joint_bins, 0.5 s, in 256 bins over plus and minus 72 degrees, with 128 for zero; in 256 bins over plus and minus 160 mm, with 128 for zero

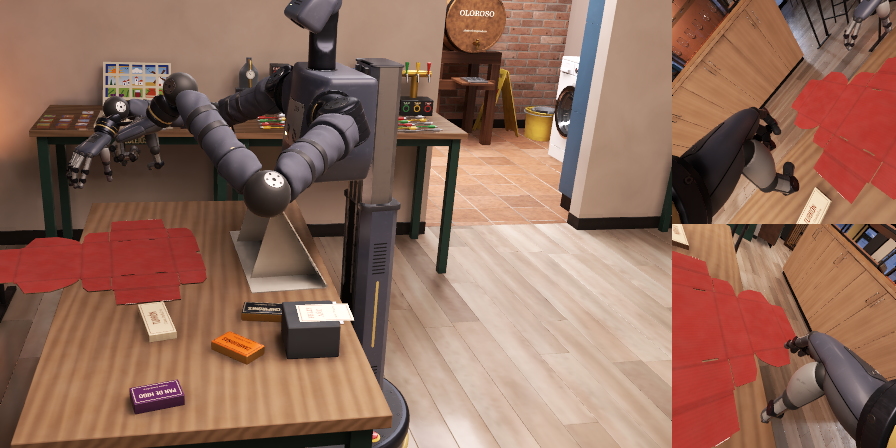R joints 46 53 -38 84 83 -63 -28, 606 -309 153, 5 8 -100, 73 68 9, 96, tips 15 -12 123, 21 106 124, 4 106 125, -13 107 122, -28 104 102. L joints 67 42 -45 115 64 -89 30, 529 142 313, 3 -3 -100, -88 48 -4, 30, tips 16 -16 107, 16 -78 107, 6 -44 74, -10 -40 66, -21 -39 59. Torso joints 682. Base. Camera 678 1772 790, -34 -87 -35, -94 34 5

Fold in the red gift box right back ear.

153 130 88 121 148 143 119 255 128 128 128 128 128 128 128 128 128 128 128 128 128 128 128 128 128 128 128 128 128 128 80 128 128 128 128 128 128 128 128 128 128 128 128 128 128 128 129 128 128 128
